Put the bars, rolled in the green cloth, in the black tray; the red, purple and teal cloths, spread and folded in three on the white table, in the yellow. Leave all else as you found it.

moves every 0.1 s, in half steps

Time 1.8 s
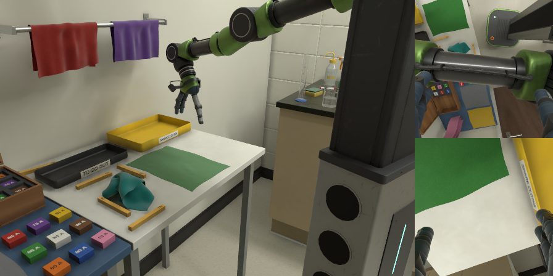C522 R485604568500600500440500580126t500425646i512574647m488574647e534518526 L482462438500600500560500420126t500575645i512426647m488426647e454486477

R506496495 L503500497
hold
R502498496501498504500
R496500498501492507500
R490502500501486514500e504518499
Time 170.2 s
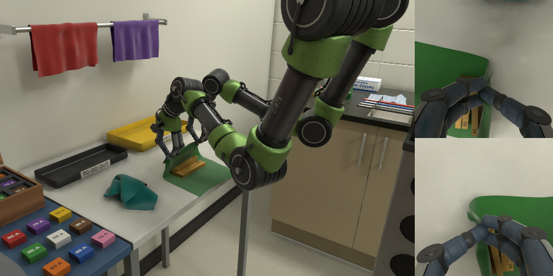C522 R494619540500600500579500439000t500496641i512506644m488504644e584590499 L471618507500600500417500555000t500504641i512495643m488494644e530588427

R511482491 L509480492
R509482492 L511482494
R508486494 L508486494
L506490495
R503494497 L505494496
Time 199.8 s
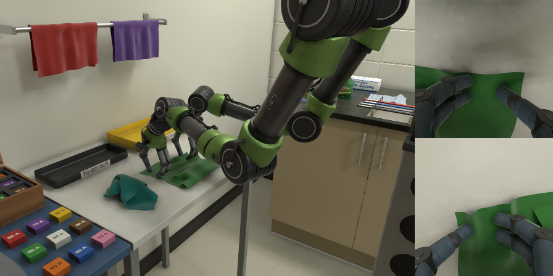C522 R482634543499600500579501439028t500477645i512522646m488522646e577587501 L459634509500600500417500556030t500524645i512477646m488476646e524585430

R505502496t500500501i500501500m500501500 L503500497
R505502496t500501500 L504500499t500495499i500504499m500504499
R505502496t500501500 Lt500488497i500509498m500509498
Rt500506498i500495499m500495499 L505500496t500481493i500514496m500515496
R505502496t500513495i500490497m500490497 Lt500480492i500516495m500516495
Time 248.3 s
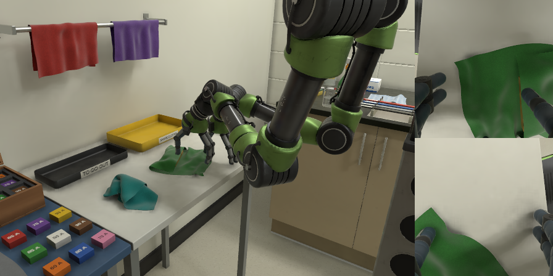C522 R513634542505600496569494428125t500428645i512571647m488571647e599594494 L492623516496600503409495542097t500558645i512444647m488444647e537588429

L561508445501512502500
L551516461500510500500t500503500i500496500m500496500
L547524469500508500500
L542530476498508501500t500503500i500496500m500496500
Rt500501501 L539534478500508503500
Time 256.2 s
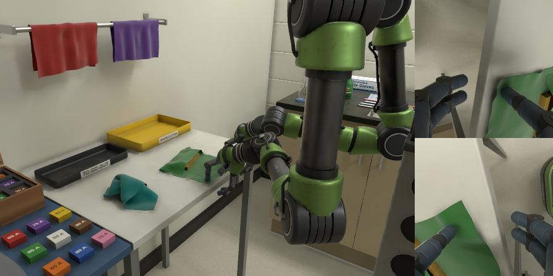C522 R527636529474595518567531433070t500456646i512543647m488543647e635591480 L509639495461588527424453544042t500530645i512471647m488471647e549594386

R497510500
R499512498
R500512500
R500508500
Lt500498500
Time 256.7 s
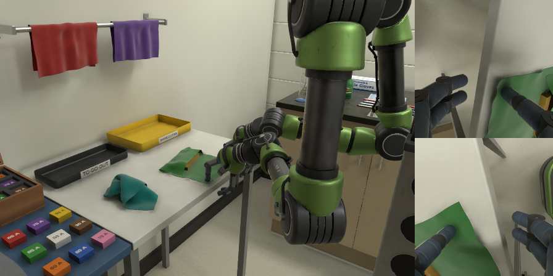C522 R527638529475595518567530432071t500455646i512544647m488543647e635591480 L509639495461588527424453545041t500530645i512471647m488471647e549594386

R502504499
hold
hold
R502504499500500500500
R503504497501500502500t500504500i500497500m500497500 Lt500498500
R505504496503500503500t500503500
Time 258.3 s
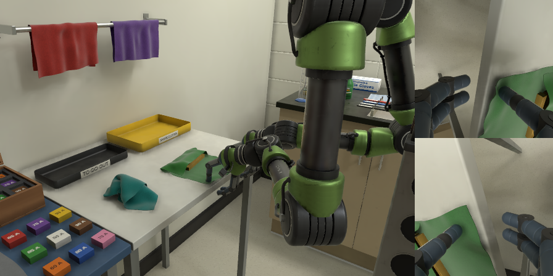C522 R531639527461588527561547436049t500464646i512531647m488530647e645588479 L509639495458586529425449543033t500526645i512476646m488476646e549594385

R507500496510498512500t500509500i500495500m500495500 L503502495506500511500t500490498i500507499m500507499
R507500496510498512500t500505500i500495500m500496500 L505502493506500511500t500484495i500512497m500511497
R509500495510498512500t500506500i500495500m500495500 L505502493507498512500t500483495m500512497
R508500494510498512500t500506500i500496500m500496500 L505504493509500511500t500485495i500511497m500511497
R508500494510498512500i500495500m500495500 L505504493509500511500t500493499i500504500m500504500
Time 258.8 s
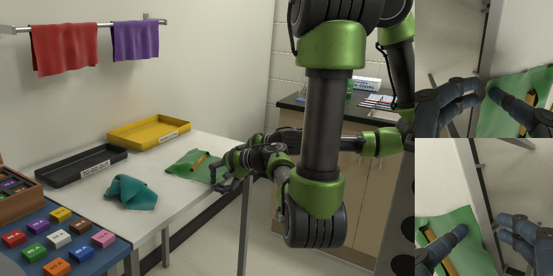C522 R532639527453582533557557441034t500472646i512524647m488524647e650586479 L510638494451580534430441540008t500514641i512489643m488489643e548593383

R508500494510498512500t500506500 L504506492507500512500t500500502i500498502m500498502
R508500494509498514500t500503499i500498500m500499500 L505506491507500512500t500508504i500493503m500493503
R509500495510498512500t500506498i500496499m500496499 L505504491507500512500t500506504i500493503m500493503
R508500494510498512500t500506500i500495500m500495500 L504502492508500509500t500505503i500497502m500496502
R506498495509498511500t500504500 L503500495506500508500t500497499i500502500m500502500
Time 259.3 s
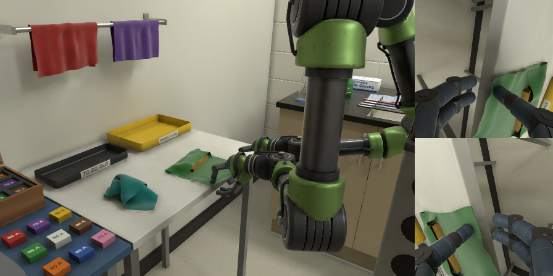C522 R534639526445574538552566447023t500479645i512518646m488518646e654584480 L511638492445574538435433536021t500521646i512483647m488482646e547593380

R503498495506498508500t500504500 L503500495505500506500t500493497i500506498m500506498
Lt500496499i500502500m500501500
R502500499501500502500t500506499i500496499m500496499 Lt500494498i500503499m500503499
Rt500501500i500499500m500499500 Lt500491497i500505498m500505498
Rt500504499i500496499m500496499 Lt500501501i500497501m500498501
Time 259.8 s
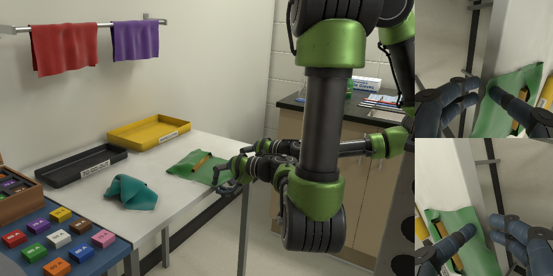C522 R534638525443572539551569448016t500482645i512515646m488515646e655583480 L511638492443572540437431535007t500513643i512489645m488488645e547593379

Rt500501500i500502500m500502500 L500502500t500503502
Lt500506503
hold
Lt500502501
Rt500502500
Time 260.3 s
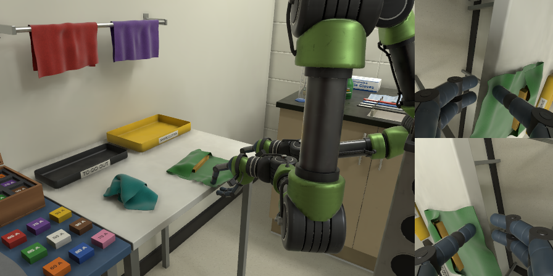C522 R534638525443572539551569448018t500481645i512517646m488517646e655583480 L511638492443572540437431535018t500520646i512484647m488484647e547593380

hold
Lt500499500
Rt500502500
R500500500t500501500i500502500m500502500 Lt500501500i500498500m500498500
R500496500499500498500t500499500 L500494500499500498500
R500490500496500495500t500498500i500504500m500503500 L502488499496500495500t500502500i500497500m500497500
R496488501494500492500t500496499m500503500 L500486500495500494500t500502499i500497500m500497500
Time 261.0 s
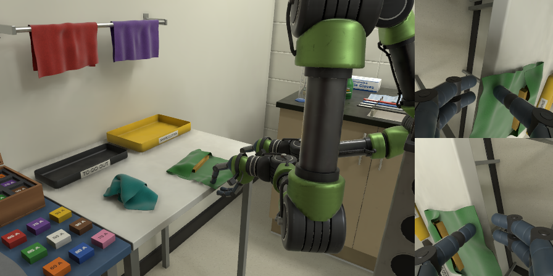C522 R534638525443573539552568448020t500481646i512519646m488519646e656583480 L511638492444573539436432536021t500521646i512482647m488482647e547593379

R493492501494500489500i500503500 L498492501495500494500i500497500m500497500
R490498503494500489500t500495500i500504500m500504500 L495498504495500494500t500502499i500497500m500497500
R488504505494500489500 L494502505
R490506503 L495506504497500497500t500501500
R494508502497500497500 L497510503
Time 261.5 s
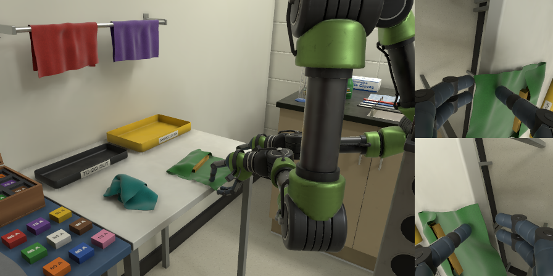C522 R532638526449578535556562445031t500476646i512523646m488523646e653585479 L510637493447576537434436538027t500523645i512478647m488479647e548593380

R500510500 L500510500
R502508499t500502500i500498500m500499500 L502508499t500498500i500501500m500501500
R502504499501500502500t500504499m500498500 Lt500497499i500503499m500503499
R503502497503500503500t500503500 L502502499501500502500t500498500i500503500m500502500
R506502495504500505500t500503499m500499500 L503500497503500503500t500496499i500504499m500503499
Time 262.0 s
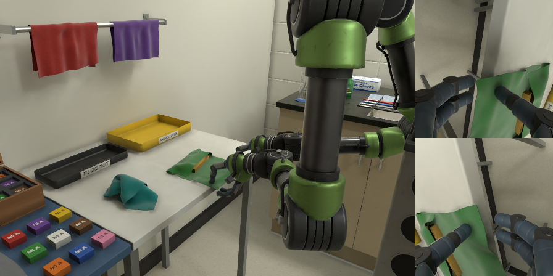C522 R532639526449578536556562445029t500476645i512522646m488522646e652585479 L510639493447576537433436538024t500522645i512480646m488480646e548593381

R508502494505500506500t500506498i500497499m500497499 L503500495504500505500t500499500i500502500m500501500
R509500492505500509500t500503500i500499500m500499500 L505500493505500506500t500497499i500502499m500502499
R509498492506500511500t500503500i500498500m500498500 L505498493505500506500t500490497i500507498m500507498
R508498494505500509500t500501501m500499501 L505498496505500506500t500498500i500499500m500500501
R506498495505500506500t500504500i500496500m500496500 L502498496t500492497i500506498m500506498
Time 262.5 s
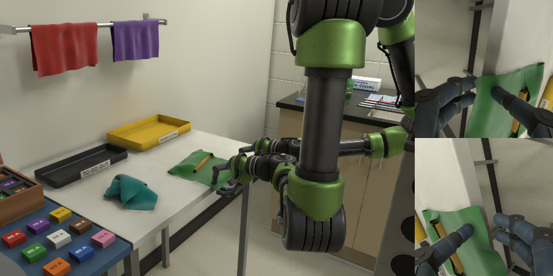C522 R534639525444573539552567447024t500479645i512520646m488520646e655583481 L511638492444573539436432535014t500517644i512485645m488485645e547593380

Rt500504500m500496500 Lt500484494i500512496m500512496
Rt500502500i500499500m500499500 Lt500481491i500516494m500515494
Rt500505498i500497499m500497499 L502500499t500485494i500512496m500511496
Rt500501500i500501500m500500501 Lt500493498i500506499m500504500
Rt500504499i500498500m500498500 Lt500499501i500501501m500501501
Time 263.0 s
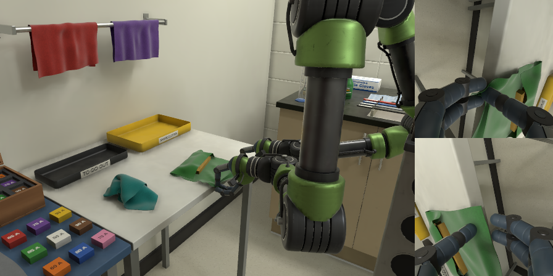C522 R534638525443572540551569448017t500483645i512517646m488516646e656583481 L511638492443572540437431535000t500506640i512494643m488493642e547593379

Rt500506498i500496499m500496499 Lt500502502i500499502m500499502
Rt500501501i500499501m500499500 Lt500503502m500498501
Rt500501500i500501500m500499500 Lt500503502i500498501m500498501
Rt500504499i500499500m500497500 L500500503t500504502i500498501m500498501
Rt500507498i500496499m500495499 Lt500504502i500497501m500498501
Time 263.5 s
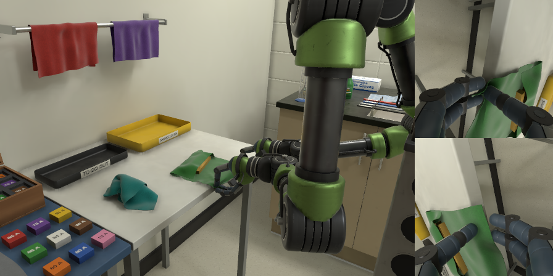C522 R534638525443572540551569448014t500484645i512516646m488514646e656583481 L511638492443572539437431535000t500508642i512493645m488491645e547593379

Rt500506498i500497499m500496499 Lm500498501
Rt500504499 Lt500505502i500498501m500498501
Lm500498501
Rt500501500i500501501m500501501 Lt500505503i500499501
Ri500502501
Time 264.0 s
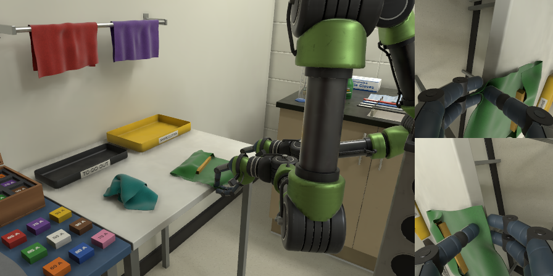C522 R534638525443572540551569448009t500486645i512513645m488511645e656583481 L512638492443572539437431535002t500509643i512490646m488489646e547593380

Rm500502501
Rt500501500m500501500
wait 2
R498500501t500501500 L497500503
R498498501t500504499i500498499m500498499 L497498503t500498499i500506498m500505498
R497498503t500507498i500496499m500496499 Lt500488494i500513494m500513495
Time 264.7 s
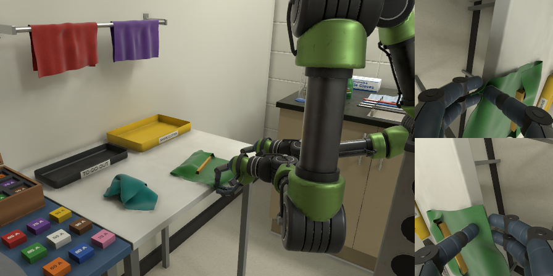C522 R534638525443572540551569448010t500486645i512514646m488512646e656583481 L512638492443572539437431535001t500508643i512490646m488489646e547593380

R498498501 Lt500479487i500521489m500521490
Ri500497499m500496499 Lt500479487i500519490m500519491
Rt500504498i500497499m500497499
Rt500504499m500497499 L500498497
Ri500498500 Lt500481488
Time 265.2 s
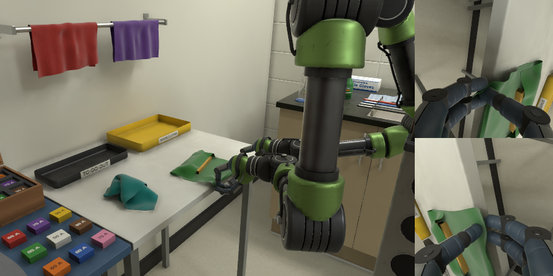C522 R534637525443572540551569448001t500490643i512509644m488509645e656583481 L511638492443572540437431535000t500503641i512496644m488497643e547593380

Li500518491m500515492
hold
R500502500t500504499i500499500m500497499
hold
R500500500 L500496500
R498492501497500500500i500499500 L498488501
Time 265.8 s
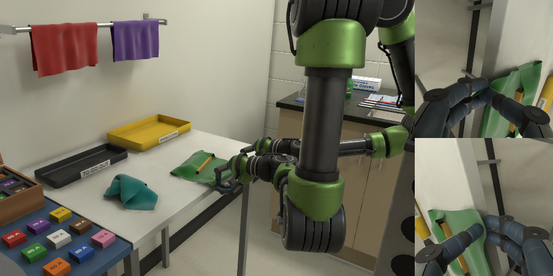C522 R534637525443572540551569448000t500491644i512508645m488508645e656583481 L511638492443572539437431535000t500503640i512497644m488498643e547593380

R496480501496502498500 L495478504499500498500
R493468504495502497500t500503499m500497500 L492466506496500495500m500515492
R489458506495502494500t500502499i500499500 L489458509495500494500t500482489
R485454510492502491500 L486454511494500489500
R480452514491502489500t500502499i500498500m500497499 L481454515493500488500
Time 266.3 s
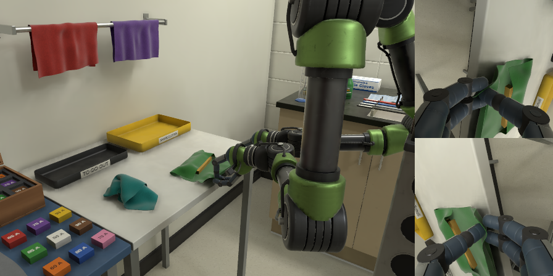C522 R532631526446575537552565445000t500494643i512507645m488506645e655583480 L510631493446575537434434537000t500502640i512497644m488499643e548593380

R475450520490500485500 L476452517490500485500
R469450525489500483500 L471452521489500483500
R466450525488500482500 L468452524488500482500
R463452525486500480500 L466454525488500482500
R463454525486498480500 L465454526488500482500
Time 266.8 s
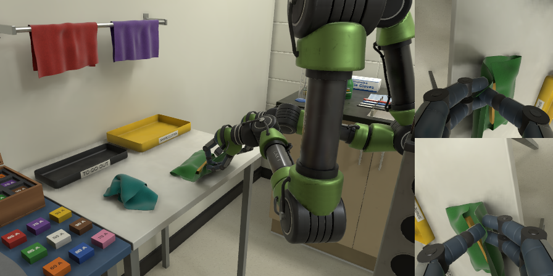C522 R526621531456584531559553439000t500494643i512506645m488506645e643588478 L504621498456584531427447542000t500502640i512497644m488499643e549594388

R462454526488498482500 L465456526488500482500
R462456526488498482500t500503499 L465458526486500483500
R462458526489500483500 L465460526487500485500
R466462525489500483500 L466464525490500485500
R468468524490500485500 L469468523490500485500
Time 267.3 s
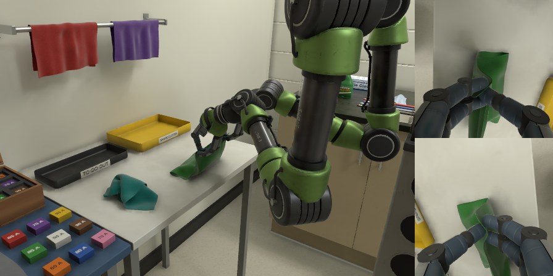C522 R518612537468592522566539435000t500494643i512507645m488506645e624594483 L496613504468592522421461546000t500502640i512497644m488499643e547594403

R469470523490500485500 L471470521490500485500
R471470521490500485500i500498499 L472472520491500486500
R471472521491500486500 L472474520490500488500
R472474520491500486500 L474478519490500488500
R476478517491500489500 L476478517491500489500
